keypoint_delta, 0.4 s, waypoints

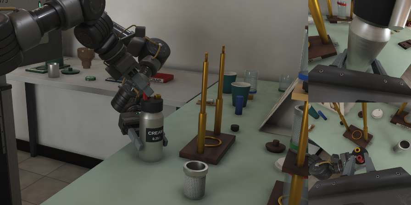R -16 254 958, 61 76 22, 33 0 -94, 27. L 3 408 960, 41 34 -85, -90 0 -43, 66. Camera 454, 1 29 96, 100 -2 0

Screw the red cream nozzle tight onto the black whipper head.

R544475515412549470412549470 L500499501509500504491500495
